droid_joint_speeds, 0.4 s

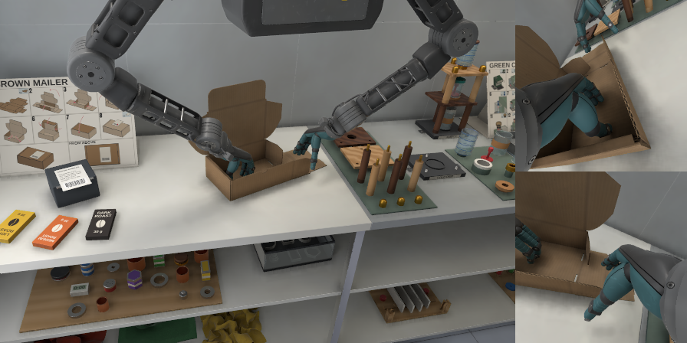R joints -11 55 -77 110 -49 -42 123, 136 -149 59, -7 34 -94, 100 1 -7, 96, tips 15 -10 124, 21 104 125, 4 103 126, -13 105 122. L joints 17 44 -100 100 158 24 -129, 139 76 17, -1 -1 -100, -38 93 -1, 51, tips 15 -15 124, 21 -80 125, 4 -81 125, -13 -80 122. Torso joints 609. Base. Camera -872 456 762, 77 -33 -55, -37 -93 5

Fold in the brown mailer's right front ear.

[0.20, -0.12, 0.02, -0.05, 0.44, -0.11, -0.12, 0.00, 0.000, -0.002, -0.003, 0.000, 0.000, 0.000, 0.000, 0.000, 0.000, 0.000, 0.000, 0.000, 0.00, 0.00, 0.00, -0.01, 0.00, 0.00, 0.00, 0.62, 0.000, 0.000, 0.000, 0.000, 0.000, 0.000, 0.000, 0.000, 0.000, 0.000, 0.000, 0.000, 0.001, 0.000, 0.000, 0.000]
